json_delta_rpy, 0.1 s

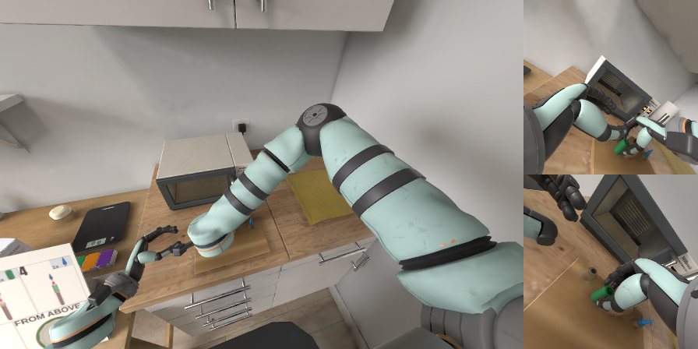R 430 10 181, 6 -1 -100, 99 -9 6, 25, tips 13 21 105, 18 58 106, 3 59 106. L 401 110 249, 26 -96 -6, -97 -26 0, 33, tips 13 -16 104, 18 -62 106, 4 -62 105. Base. Camera 114 -25 672, 71 -24 -66, -30 -95 2

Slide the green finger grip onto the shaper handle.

{"right": {"grip": 0.15, "thumb": {"thumb_x": 1.1, "thumb_y": 5.5, "thumb_z": -0.4}, "index": {"index_x": -0.8, "index_y": -2.5, "index_z": 0.4}, "middle": {"middle_x": 0.3, "middle_y": -2.6, "middle_z": 0.2}}}
